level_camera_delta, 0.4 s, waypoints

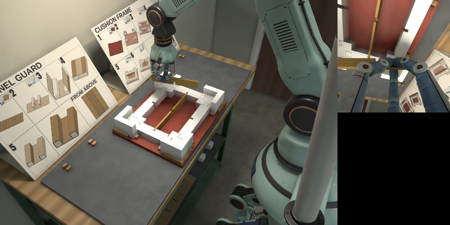R -25 637 839, 0 100 4, -73 -3 68, 5, tips 0 -10 147, 8 3 147, -12 7 147. Base. Camera 782, -1 70 71, 100 1 0

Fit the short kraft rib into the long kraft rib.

R493533437499537500495t500502499i497500499m505497498 B500500500
